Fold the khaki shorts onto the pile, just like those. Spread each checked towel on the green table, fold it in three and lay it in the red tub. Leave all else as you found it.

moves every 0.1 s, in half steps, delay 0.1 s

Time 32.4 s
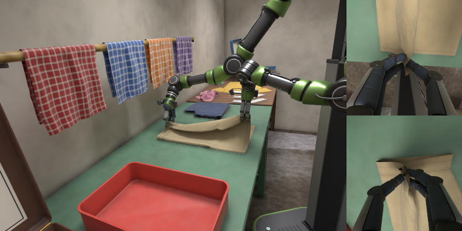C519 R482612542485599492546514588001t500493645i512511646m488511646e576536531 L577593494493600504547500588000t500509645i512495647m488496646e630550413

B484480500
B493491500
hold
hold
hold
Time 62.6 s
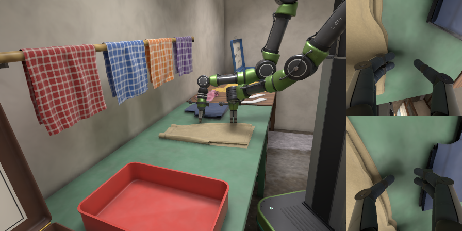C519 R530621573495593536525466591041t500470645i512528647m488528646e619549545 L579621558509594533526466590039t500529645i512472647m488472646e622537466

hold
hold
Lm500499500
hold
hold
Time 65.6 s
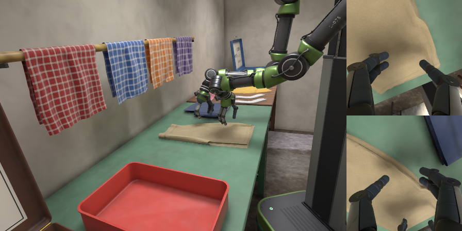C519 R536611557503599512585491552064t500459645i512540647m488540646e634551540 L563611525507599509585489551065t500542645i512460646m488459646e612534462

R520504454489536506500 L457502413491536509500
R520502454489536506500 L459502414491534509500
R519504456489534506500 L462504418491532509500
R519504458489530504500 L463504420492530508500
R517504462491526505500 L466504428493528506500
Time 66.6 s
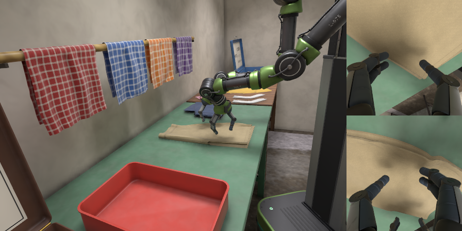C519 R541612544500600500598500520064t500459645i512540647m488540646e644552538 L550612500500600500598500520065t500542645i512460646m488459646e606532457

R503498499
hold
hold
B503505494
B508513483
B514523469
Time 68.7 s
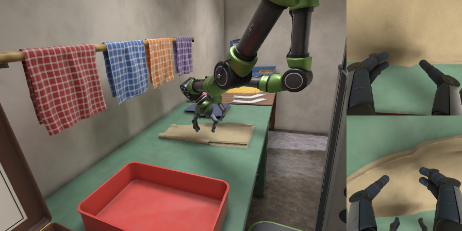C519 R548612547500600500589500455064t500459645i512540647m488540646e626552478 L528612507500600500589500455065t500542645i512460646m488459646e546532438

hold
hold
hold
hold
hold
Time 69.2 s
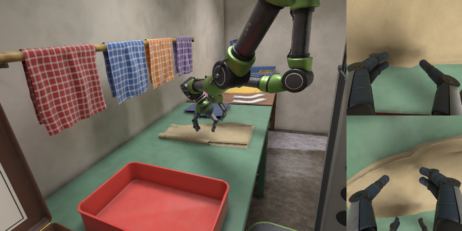C519 R550612548500600500589500454064t500459645i512540647m488540646e626552478 L529612508500600500589500454065t500542645i512460646m488459646e545532439

hold
hold
hold
hold
R501506498 L502506496
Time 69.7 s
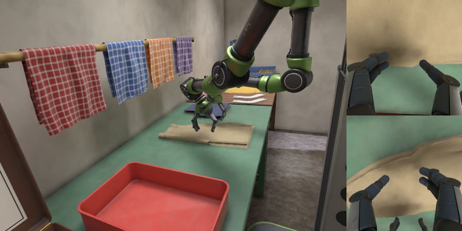C519 R549612547500600500589500454064t500459645i512540647m488540646e626552478 L528612507500600500589500454065t500542645i512460646m488459646e545532439

R499514497 L499514493
R497524497500498500500 L498524490500498500500
R498530495 L498530490
R498532495 L498534490
R498534495500498500500 L499534488500498500500
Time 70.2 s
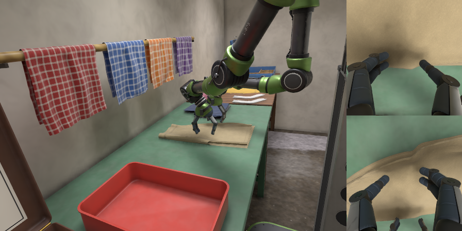C519 R549617547500600500589500455064t500459645i512540647m488540646e625552478 L528617506500600500589500455065t500542645i512460646m488459646e544531440

R497530497 L499530488
R497526497 L500526491
R499518497 L499516493
L500508496
hold
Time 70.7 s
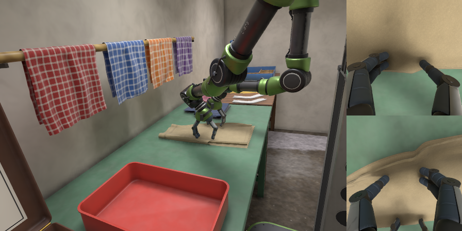C519 R548622547500600500590500455064t500459645i512540647m488540646e625552479 L527622505500600500590500455065t500542645i512460646m488459646e543530441

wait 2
R502500496 L501500498
R502502496 L501504498
R501506498 L501506498
R501506498 L502508496
R501506498 L502506496
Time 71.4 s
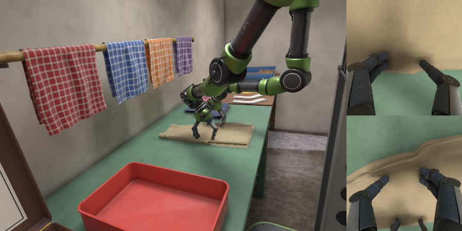C519 R548623547500600500590500455064t500459645i512540647m488540646e625552479 L527623505500600500590500455065t500542645i512460646m488459646e543529442

R501506498 L502506496
R501508498 L502506496
R501508498 L501508498
R501508498 L499508497
R499506497 L499508497
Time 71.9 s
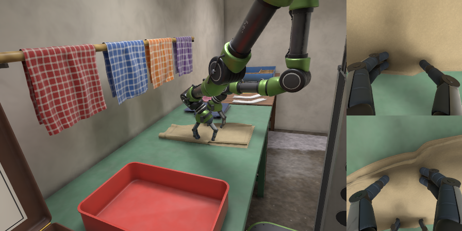C519 R548625547500600500590500455064t500459645i512540647m488540646e624552479 L528624505500600500590500455065t500542645i512460646m488459646e542528443

R499506497 L499508497
hold
hold
Rm500501500 L502504496t500499501m500500501
R502504496
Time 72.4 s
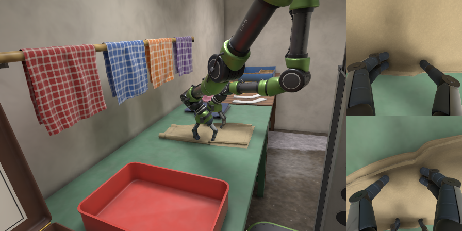C519 R548625547500600500590500455065t500459645i512541647m488540646e624552480 L527625505499600500590501456065t500542646i512461646m488460646e542527444

Li500498501
Lm500499501
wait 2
Rt500505500i500495500m500495500 Lt500495499i500505500m500505500
hold
Rt500505500i500495500 Lt500495500i500505500m500505500
R501506498t500505500i500495500m500495500 L502502495t500495500i500505500m500505500
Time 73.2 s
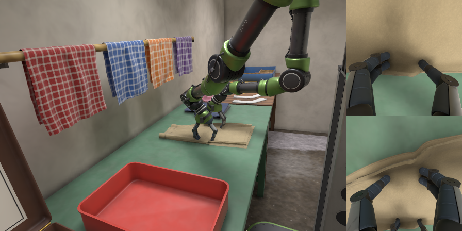C519 R548625547500600500590500455059t500462645i512538646m488538646e624552480 L527625506499600500590501456059t500539645i512463646m488462646e542527444

Rt500505500i500495500 Lt500495500i500505500m500505500
R501504498t500505500i500495500m500495500 Lt500495500i500505500m500505500
Rt500505500i500495500 L502504495t500495500i500505500m500505500
Rt500505500i500495500m500495500 Lt500495500i500505500m500505500
Rt500505500i500495500 L502506495t500495500i500505500m500505500
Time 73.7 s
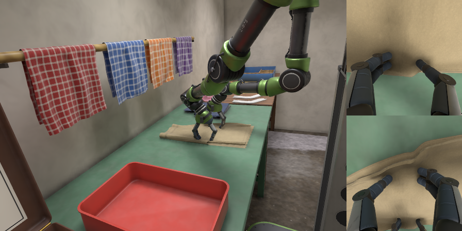C519 R548625547500600500590500455051t500467645i512535646m488534646e624552480 L527625506499600500590501455049t500533646i512467646m488466646e542527444

Rt500505500i500495500m500495500 Lt500495500i500505500m500505500
Rt500505500i500495500 Lt500495500i500505500m500505500
Rt500505500i500495500m500495500 L503504493t500495500i500505500m500505500
Rt500505500i500495500m500495500 Lt500495500i500500501m500499500
Rt500505500i500495500m500495500 Lt500495500i500499500m500499500
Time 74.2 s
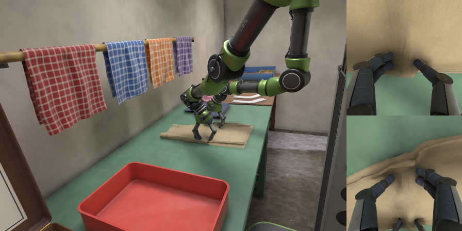C519 R548625547500600500590500455042t500472646i512531646m488530646e624552480 L527625506499600500590501455041t500528646i512470647m488469646e542527444

Rt500505500i500495500m500495500 Lt500494500
Rt500506500i500495500m500495500 Lt500494500
Rt500506500i500495500m500495500 Lt500494499
Rt500506499i500495500m500495500 Lt500494499
Rt500506499i500495500m500495500 L502504495500498500500t500494499
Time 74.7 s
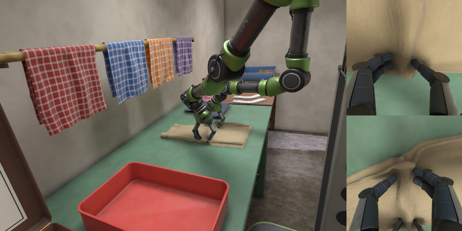C519 R548625547500600500589500455031t500477646i512526646m488525647e624552480 L527625505500600500589500455036t500521645i512469646m488468646e542527444

Rt500506499i500495500m500495500 Lt500495500
Rt500505500i500495500m500495500 Lt500495500
Rt500505500i500495500m500495500 L501506494t500495500
Rt500505500i500495500m500495500 Lt500495500
Rt500506500i500495500m500495500 Lt500495500
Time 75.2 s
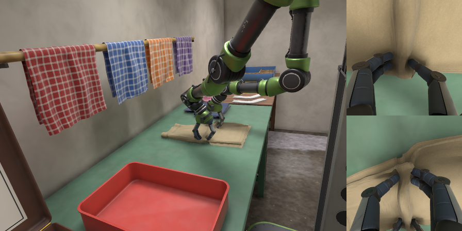C519 R548625547500600500589500455021t500482646i512521646m488520647e624552480 L527625505499600500590501456030t500515646i512469646m488467646e542528443

Rt500506500i500495500m500495500 Lt500494500
Rt500504500i500495500m500495500 L501504494
Rt500500499i500495500m500494500 Lt500494499
Rt500500499i500495500m500494500 Lt500494499
Ri500494499m500494499 Lt500494499
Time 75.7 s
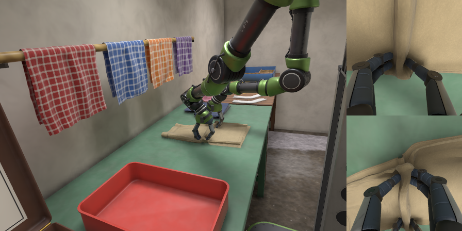C519 R548625547500600500590500455015t500484646i512516647m488515647e624552480 L527625505499600501590501456024t500509646i512469646m488467646e542528443

Ri500494500m500493500 L502506495t500495500
R501504498i500494500 Lt500495500
Ri500494500m500498500 Lt500495500
Ri500493499m500499499 Lt500494497i500505500m500505500
Ri500493499 L500506496t500483490i500515497m500516497
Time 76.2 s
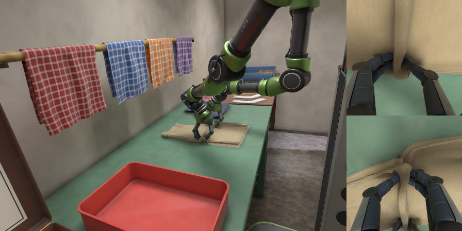C519 R548625547500600500590500455012t500483646i512512648m488513647e624552480 L528625505499600501590501456018t500503645i512469646m488467646e542528443

Rt500507497i500494497m500492497 Lt500475482i500524493m500525493
Rt500519491i500486493m500483493 Lt500476483i500524493m500525493
Rt500528485i500478489m500476489 Lt500480486
Rt500528483i500478488m500477488
Rt500528484m500478489 L503504493
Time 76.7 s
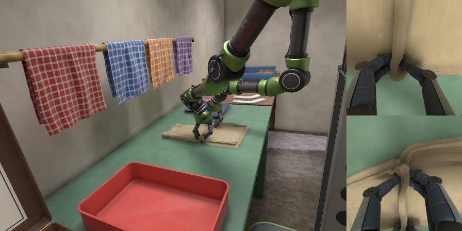C519 R548625547500600500590500455004t500487644i512508645m488508645e624552480 L527625506499600501590501456003t500496641i512476645m488475645e542527444

hold
R501504498 L503506493i500521493
hold
hold
R501506498
hold
L503504493
R502504496
hold
L503506493
hold
hold
R503506499 Lt500480486
L503504493
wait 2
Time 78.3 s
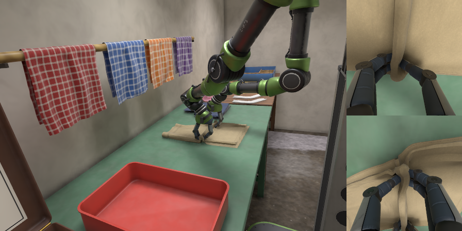C519 R548625547500600500590500455004t500487644i512508645m488508645e624552480 L527625506499600501590501456003t500496641i512476645m488475645e542527444

R501504498
hold
L503506493
hold
hold
hold
L503504493
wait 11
R502496496 L503496493
R502484496 L503484493
R502472496 L503472493500500500500
R501460498 L502460495501500503500
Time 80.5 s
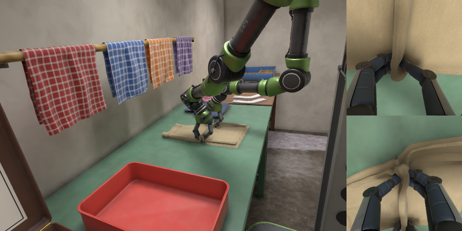C519 R548624547500600500590500455004t500487644i512508645m488508645e625552479 L527624505499600500590501456003t500496641i512476645m488475645e543530442

R503450499502498501500 L502450495505500509500
R503444499502496501500 L502444495508500512500
R501440498 L504442495510500517500
R501440498500496500500 L504440495512500518500
R501438498500496500500 L504440495511500520500
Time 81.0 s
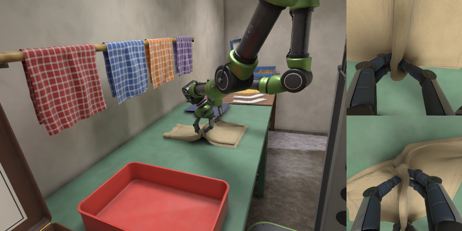C519 R548614547500600500590500457004t500487644i512508645m488508645e626552478 L527615505492600504589509456003t500495641i512476645m488476645e549538432

R501438498500494500500 L505438493511500520500
R501438498 L502440495511500520500t500480486
R501440498500494500500 L505442493512500518500
R501444498 L504446495510500517500
R501448498500496500500 L504448495510500517500
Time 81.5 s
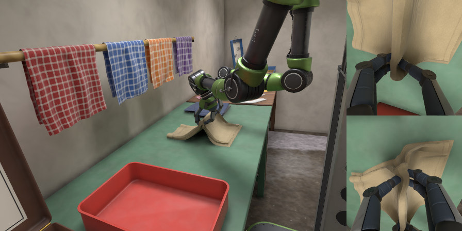C519 R548603547500600500592500460004t500487644i512508645m488508645e626552478 L528603505479597512587524457002t500495641i512475645m488475645e554543424

R501454498 L504454495509500515500
R501462498500496500500 L504460495508500512500m500520493
R501474498 L502474495505500509500
R501484498
hold
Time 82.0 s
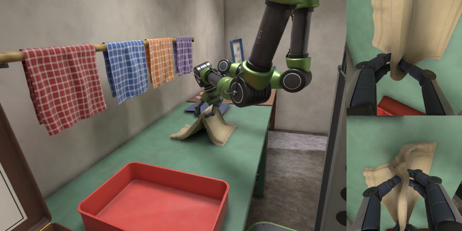C519 R548595547499600500593500462004t500487644i512508645m488507645e625552479 L528595505471594517585534459002t500495641i512475645m488475645e556544420

hold
hold
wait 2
R486486511 L490488509501498503500
R472474525500498500500 L478476519502494505500
R457462538500496500500 L467466529503492508500
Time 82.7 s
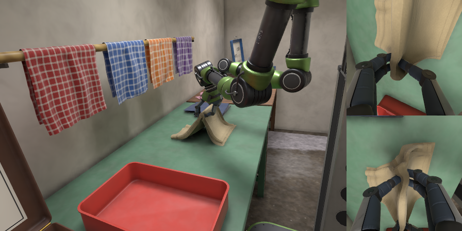C519 R547594547500600500593500463004t500487644i512508645m488507645e623552481 L528594505469594517584535459002t500495641i512475645m488475645e556544422

R449456545500494500500 L463462534504492511500
R446452548501494498500 L461458538503492512500
R443448549503494499500 L461454538505490513500
R441446548502494501500 L461454538504490515500
R441446548502494501500 L461454538504488515500
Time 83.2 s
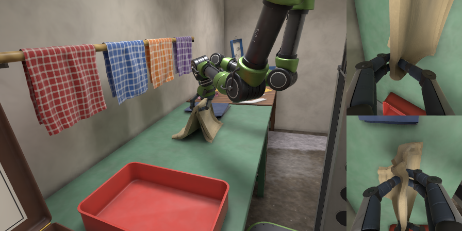C519 R537586556500600500594500466004t500487644i512508645m488507645e612550492 L520587513462591517584542465002t500495640i512475645m488475645e553540429

R441446548500492500500 L462454536504488515500
R441448548500492500500 L464454537504488515500
R445450546500492500500 L469456535506488516500
R448454543502492501500 L475460531505486518500
R456460535502492501500 L484464526505486518500
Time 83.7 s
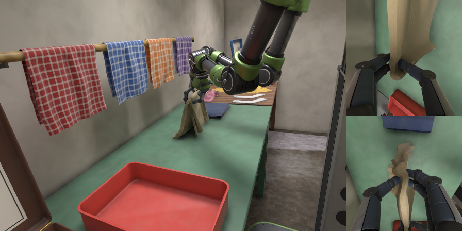C519 R526576566500600499596499471004t500487644i512508645m488507645e600546504 L513578521452586516582551472002t500495640i512475646m488475645e551536436

R461466529502492501500 L490468522506486516500
R469472521502488501500 L499474517503484508500
R476480515502482501500 L507480514502480496500
R481484509502478501500 L513482510500476485500
R482488505500476500500 L518484508501476478500
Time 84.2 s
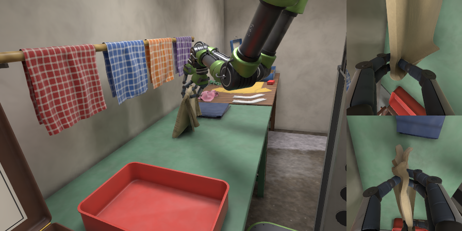C519 R519571571500600500598500479004t500487644i512508645m488507645e594542510 L511573526446583512581556482002t500494640i512475646m488475645e551532440

R484490502500474500500 L524486504501474474500
R485492500500474500500 L530486502500474471500
R486492498500474500500 L533488499499474469500
R486492496500474500500 L534486498499474469500
R485490494500472500500 L533488495499474469500
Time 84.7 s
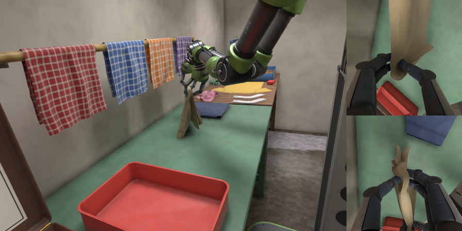C519 R515570572501600500600499496004t500487644i512508645m488508646e591540513 L517571527460592503592540497002t500495640i512475645m488475645e548529444

R486490492500472500500 L529488493499472469500
R487490490500472500500 L526484490500472470500
R487488490500472500500 L523482488503472469500
R487482485501474503500 L521476483506474468500
R485476480499474502500 L518472479507476468500
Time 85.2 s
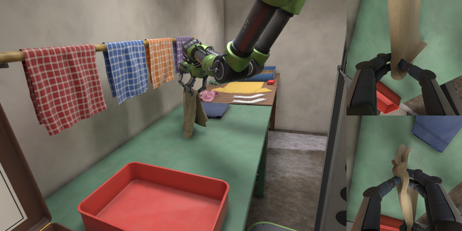C519 R512568571501600500599499515003t500487644i512508645m488508646e588538515 L523569526480598498597520515002t500495640i512475645m488475645e545528444

R483470475500474500500 L517466477510476467500
R478464471500474500500 L517462472510476467500t500480486
R476462465500476500500 L514460469511476465500
R474460460502476501500 L510458467511476465500i500522493
R472462455502476501500 L508460466512474468500
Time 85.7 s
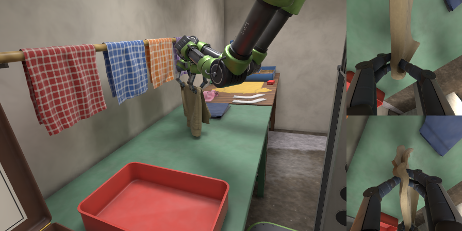C519 R509563566501600500595500532003t500487644i512508645m488508646e585536516 L526562522502600504595497531002t500495641i512475646m488475645e542532438

R470462454502476501500 L505462465512474468500
R467466450500476500500 L502466466512476468500m500521493
R467472450500476500500 L498472466510476467500
R465480450500478500500 L494480469510478472500
R465488450500480500500 L491488470510480478500
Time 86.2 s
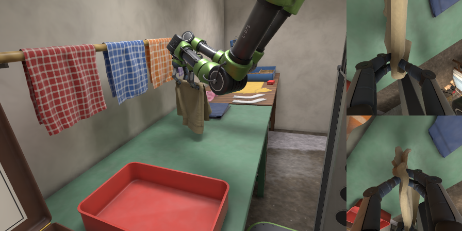C519 R502557556501600500588499547003t500488644i512508645m488508646e580534515 L527556517522597513585474545002t500495641i512475646m488476645e540536430

R466490448500482500500 L488492468509482484500
R465492445500484500500 L487494466507484488500
R464494443499486502500t500526485 L482494461507486490500
R463496440499486502500 L479494458509486491500
R462496437500486500500 L476496455509486491500
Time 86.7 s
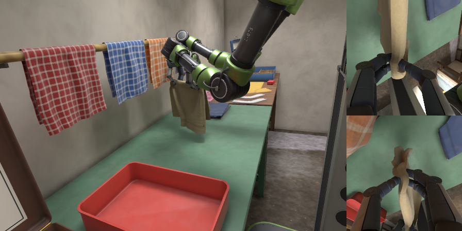C519 R495556546500600500582500557003t500488644i512508645m488507646e576533512 L524554511530593522576463553002t500495641i512475646m488476645e541540422

R460496436500486500500 L475496452507486490500
R458496436500486500500 L474496449506488492500
R458496436500488500500 L473496447506488492500
R460496436499488502500 L473496447506488492500
R460496436499488502500 L474496445506488492500
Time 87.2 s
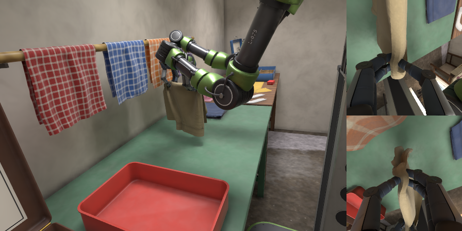C519 R487555534501600500577499564003t500488643i512508645m488507646e571532508 L519554502533590529569456557002t500495641i512475646m488476645e542544414

R460496436499488502500 L474498445505488493500
R460496436500488500500 L472498444505490493500
R461496439500488500500 L472498446505490493500
R462496442500490500500 L473496447505490493500
R464498443499490502500 L473498448505490493500
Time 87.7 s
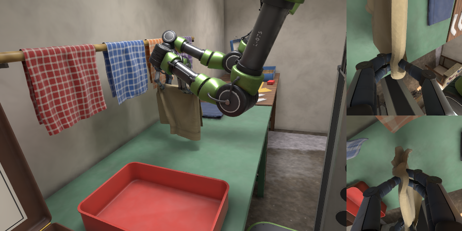C519 R479555522501600500571500570003t500488643i512508645m488507646e566529503 L513553491535587535562450561002t500495641i512475646m488476645e543546407

R464498443499490502500 L474498449505490493500
R467498446501492503500 L476498450504492495500
R466496448502492501500 L477498453504492495500
R469498451500492500500 L480500456504492495500
R471496457500492500500 L481498459504492495500
